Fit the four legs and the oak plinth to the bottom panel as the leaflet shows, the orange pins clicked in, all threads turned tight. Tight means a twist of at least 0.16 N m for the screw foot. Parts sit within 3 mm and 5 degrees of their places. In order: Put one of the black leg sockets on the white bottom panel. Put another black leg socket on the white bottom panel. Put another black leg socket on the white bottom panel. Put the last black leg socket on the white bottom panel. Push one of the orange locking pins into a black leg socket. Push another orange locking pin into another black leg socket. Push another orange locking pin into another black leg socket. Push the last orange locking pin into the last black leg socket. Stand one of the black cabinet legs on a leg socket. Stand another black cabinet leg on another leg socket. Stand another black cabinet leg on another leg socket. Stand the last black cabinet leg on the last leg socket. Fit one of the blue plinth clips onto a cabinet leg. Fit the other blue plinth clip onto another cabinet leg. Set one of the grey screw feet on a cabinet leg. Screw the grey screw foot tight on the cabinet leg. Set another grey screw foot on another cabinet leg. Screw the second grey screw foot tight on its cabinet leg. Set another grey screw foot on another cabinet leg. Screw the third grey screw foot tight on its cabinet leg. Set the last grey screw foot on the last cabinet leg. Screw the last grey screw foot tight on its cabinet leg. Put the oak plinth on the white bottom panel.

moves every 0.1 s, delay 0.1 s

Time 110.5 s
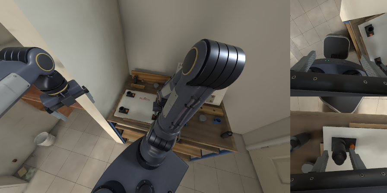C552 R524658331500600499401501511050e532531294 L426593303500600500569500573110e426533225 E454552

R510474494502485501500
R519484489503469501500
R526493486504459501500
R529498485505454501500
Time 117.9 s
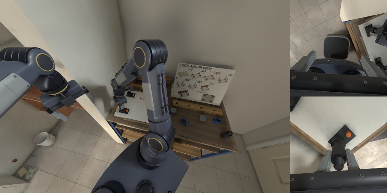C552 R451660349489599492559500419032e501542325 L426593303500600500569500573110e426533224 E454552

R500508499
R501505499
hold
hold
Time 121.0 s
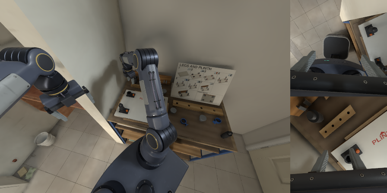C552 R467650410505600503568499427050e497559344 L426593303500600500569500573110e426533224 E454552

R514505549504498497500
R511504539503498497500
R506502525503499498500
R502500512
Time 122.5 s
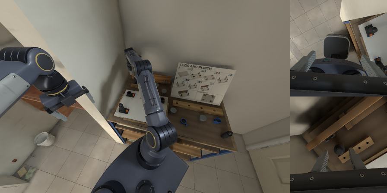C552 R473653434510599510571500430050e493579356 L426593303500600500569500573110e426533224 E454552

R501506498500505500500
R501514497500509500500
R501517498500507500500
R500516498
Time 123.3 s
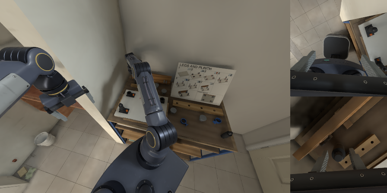C552 R473664434511599509565500424050e492583357 L426593303500600500569500573110e426533224 E454552

R500507499
R501501498
hold
R500499498500500500477
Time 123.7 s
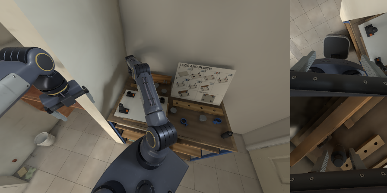C552 R473668434511599509565500424050e492585358 L426593303500600500569500573110e426533224 E454552

R500499499
hold
hold
hold
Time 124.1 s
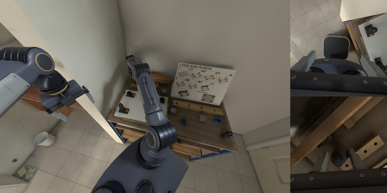C552 R473668434511599509565500424043e492585358 L426593303500600500569500573110e426533224 E454552

hold
hold
R500498498500500500492
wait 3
R500489499500500500504
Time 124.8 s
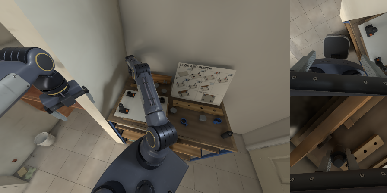C552 R473668434511599509565500424032e492585358 L426593303500600500569500573110e426533224 E454552

R499480496
R496477486500498500500
R493480474500495500500
R489482461500493500500
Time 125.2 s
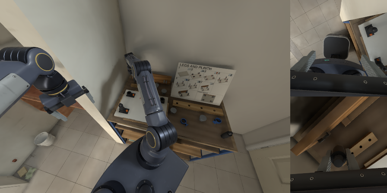C553 R472661430511599509566500425032e492580356 L426593303500600500569500573110e426533224 E454552

R486485451500492500500
R485487447500491500500
R485487446500490500500
R485489447499489500500
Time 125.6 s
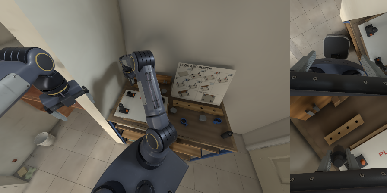C552 R466655410509599511575500434032e494561345 L426593303500600500569500573110e426533224 E454552

R485492448499488500500
R485495449500486500500
R485497451500485500500e502482478
R488498462499488500500
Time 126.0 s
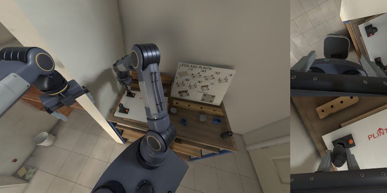C552 R460652388507599513587500450032e497549333 L426593303500600500569500573110e426533224 E454552

R492499474499491500500
R497500487
R500499496500499500500
R500499499
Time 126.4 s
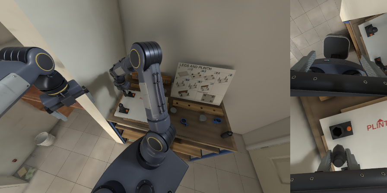C552 R457652379506599512592500460032e498545328 L426593303500600500569500573110e426533224 E454552

hold
R500499499
hold
hold
R501499500
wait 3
R504500508
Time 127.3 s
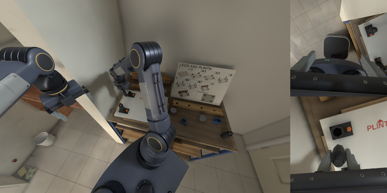C552 R457652379506599512592500460032e498545329 L426593303500600500569500573110e426533224 E454552

R509501517
R511501522501499500500
R510501522
R507505515
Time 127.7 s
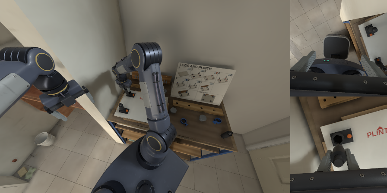C552 R460653386506599513592500461032e499547331 L426593303500600500569500573110e426533224 E454552

R503509507
R501509501
R500510499
R500510498
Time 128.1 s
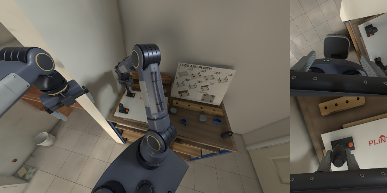C552 R462656390505599513592500461032e498550334 L426593303500600500569500573110e426533224 E454552

R500510499
R501509499
R501508499
R500505499
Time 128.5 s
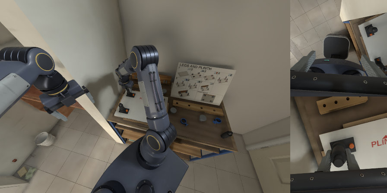C552 R462661390506599513592500461032e496552336 L426593303500600500569500573110e426533224 E454552

hold
hold
R500501498500500500518
hold
hold
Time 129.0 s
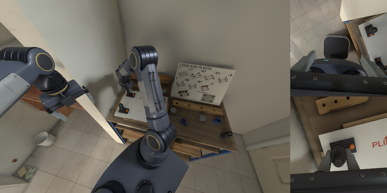C552 R462662390506599513592500461032e496552337 L426593303500600500569500573110e426533224 E454552

hold
hold
hold
R500498499
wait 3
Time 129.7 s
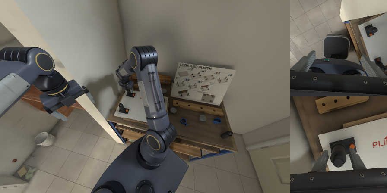C552 R462662390506599513592500461050e496552337 L426593303500600500569500573110e426533224 E454552

R501488499
R501475499
R501467499
R504467497500502500500
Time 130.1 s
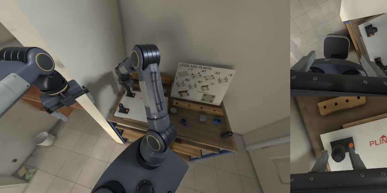C552 R462656390505599513592500461050e498550335 L426593303500600500569500573110e426533224 E454552

R517476494500514501500
R532487490499529502500
R547495485499541504500
R555500483499548504500
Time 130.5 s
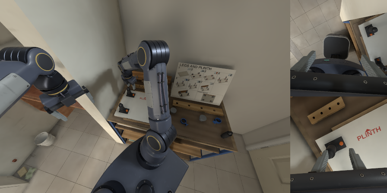C552 R475647386506599510570503429050e507543327 L426593303500600500569500573110e426533224 E454552

R559502482499551504500e520488484
R559502481499552505500e520489484
R557501481498551505500
R558501482498551504500
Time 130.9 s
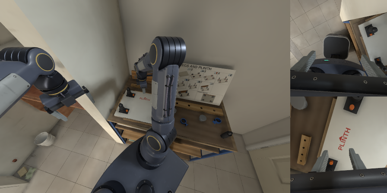C552 R497648380505600505508504400050e514539322 L426593303500600500569500573110e426533224 E454552

R557501483499551504500
R558501482499552504500
R558501482501551503500
R560501483503552501500
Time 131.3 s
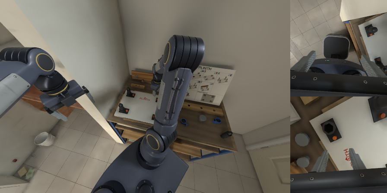C552 R522649373500600501436501424050e524537316 L426593303500600500569500573110e426533224 E454552

R560501484504552500500
R559501484505552499500
R560501483505552499500
R560501482504551500500
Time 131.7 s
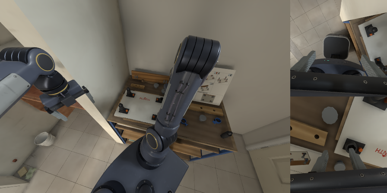C552 R548650366503600507400503492050e531535310 L426593303500600500569500573110e426533225 E454552

R560501481504551500500
R557501479504549499500
R557501474504545499500
R554501470504537499500
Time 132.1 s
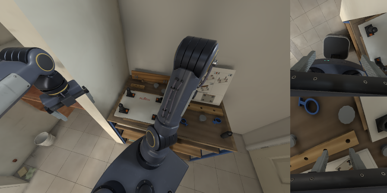C552 R574651358509599508423502563050e531536312 L426593303500600500569500573110e426533225 E454552

R551501464502522499500
R547501460500507500500
R545501456
R542501454
